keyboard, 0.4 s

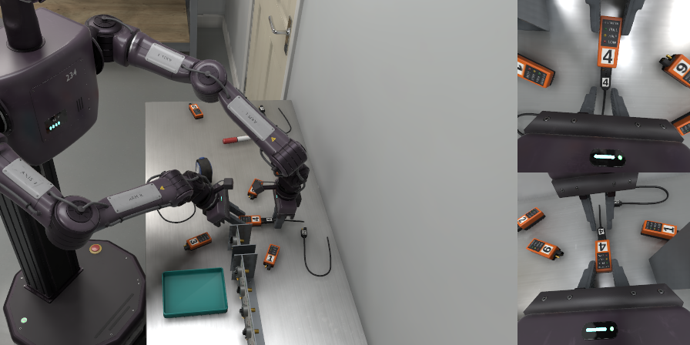R 68 1162 947, 72 69 8, 10 1 -99, 29. L 175 1169 958, -8 100 -1, -11 0 99, 26. Base. Camera 1182, 7 71 70, 99 -10 0

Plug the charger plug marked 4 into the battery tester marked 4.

R> x29 L> a2 w1
